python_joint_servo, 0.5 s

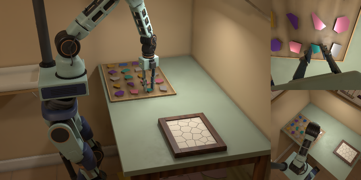R joints -7 45 16 113 -27 26 -67, 446 155 39, 0 0 -100, 94 34 0, 37. Torso joints 414. Base. Camera 61 -1492 907, 16 87 -47, 98 -20 -3
arm.servo_j([-0.116, 0.783, 0.287, 1.974, -0.469, 0.448, -1.162])
arm.gripper.move(0.037)
torso.move(0.414)
base.move(0.000, 0.000, 0.000)

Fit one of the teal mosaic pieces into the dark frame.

arm.servo_j([-0.119, 0.790, 0.283, 1.971, -0.472, 0.442, -1.160])
arm.gripper.move(0.026)
